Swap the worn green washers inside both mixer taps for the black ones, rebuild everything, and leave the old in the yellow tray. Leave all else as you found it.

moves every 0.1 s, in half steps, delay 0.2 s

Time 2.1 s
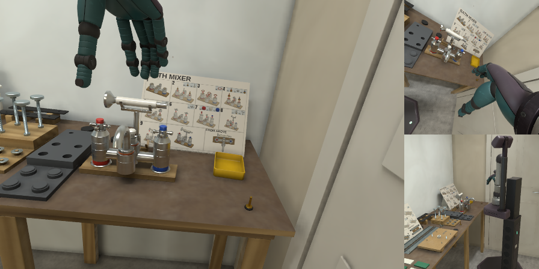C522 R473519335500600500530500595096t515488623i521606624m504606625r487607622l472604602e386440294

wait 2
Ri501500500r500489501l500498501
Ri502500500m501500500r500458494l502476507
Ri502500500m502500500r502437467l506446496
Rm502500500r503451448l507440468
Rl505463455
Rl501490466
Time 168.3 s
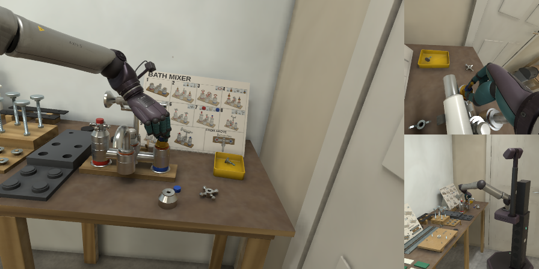C522 R480574415522595522580496440007t515530624i516560626m506545563r490542556l478542551e401506344

R500500500500484500500t500494500i499505499m500500501
R501500498500478500500i499508499m500500502r500499502l500499501
R503500497502460501500t500499500i499507499m500499507r500499506l501498505
R506498496500442500500i500504500m500499505l500498504
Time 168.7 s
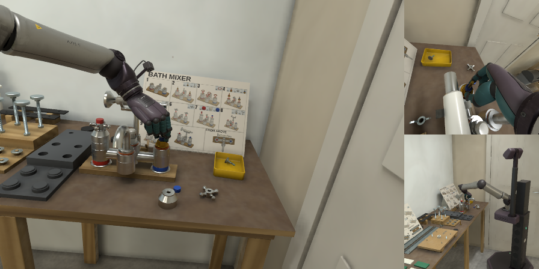C522 R480574416520595524583496445014t515525624i515565626m506545563r490542556l478542551e400504343

R508498494502414501500i500499500m500498505l501498504
R510498495500394500500m500499504r500500502l501499503
R510500495500382500500r500500502
R510500497500380500500m500500502r500500502l500500502
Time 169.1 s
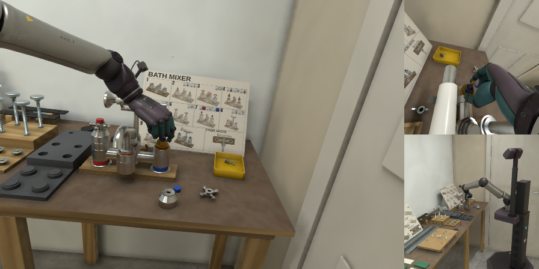C522 R480574416511595529597496475016t515525624i515570625m506543570r490541562l478539556e402494335

R507498498502392501500m500501502r500500502
R504494499503410499500r500500502l500500502e647428444
R504492499504426499500t499499500m500501502e641450450
R504492501503434499500t500505499i501495499m500501500l500501500e638466453
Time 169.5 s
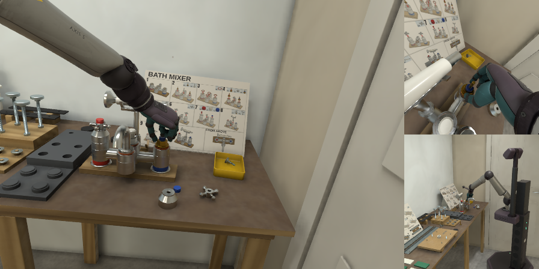C522 R481575416492595529594498535016t515525624i515569625m507543573r490540565l478539558e422479325

R506494502502436501500t501510498i502489498m500500497r500500497l501501498e646478454
R506492502502438501500t500499500i500501500m500500501r500500501l501500500
R506492502502438501500t500501500i500497500m500500501r500499500e648500455
R506494502502438501500t499503499i500497499m500500499r500500498l500500499e640510458
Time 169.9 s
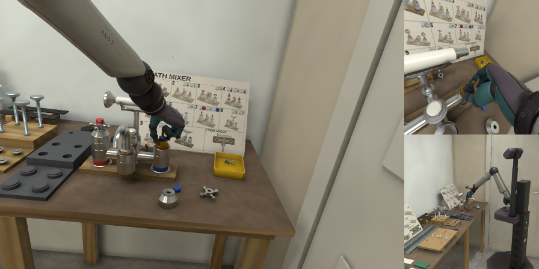C522 R481575416482595524575497567011t516529623i516565625m507543572r490541564l479539558e444474318

R505494504502432501500t500505499i500494499m500500497l500500497e635524465
R504496506501420503500m500500497r500500497
R504494506503406503500t499503500i500498500m500500497r500500497l501500498
R504494506503402503500t499501500m500500497l500501498
